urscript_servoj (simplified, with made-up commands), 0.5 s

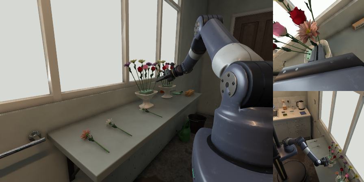R joints 74 61 56 74 60 -85, 426 -587 199, 89 -9 -44, -26 -90 -34, 3. Torso joints 539. Base. Camera 205 390 324, 36 -91 -21, -93 -37 0
servoj([1.2838, 1.0612, 0.9798, 1.2909, 1.0402, -1.4871])
rq_move(249)
set_torso([0.539])
set_base([0.000, 0.000, 0.0000])

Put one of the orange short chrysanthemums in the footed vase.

servoj([1.2627, 1.0834, 1.0211, 1.3355, 1.0060, -1.5528])
rq_move(244)
